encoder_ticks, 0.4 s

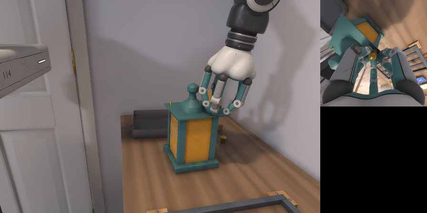R joints 7 39 94 8 57 85, 597 -34 169, -15 14 -98, -13 -98 -12, 10, tips 0 -19 148, 21 8 144, 6 9 144, -5 8 144, -12 -3 145. Torso joints 768. Base. Camera 369 -463 342, 18 92 -34, 98 -19 1
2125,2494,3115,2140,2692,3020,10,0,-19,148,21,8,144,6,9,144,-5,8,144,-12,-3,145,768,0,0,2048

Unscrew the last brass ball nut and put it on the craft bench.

2126,2489,3118,2145,2693,2458,0,0,-5,140,7,-2,140,0,1,138,1,0,138,0,0,138,768,0,0,2048
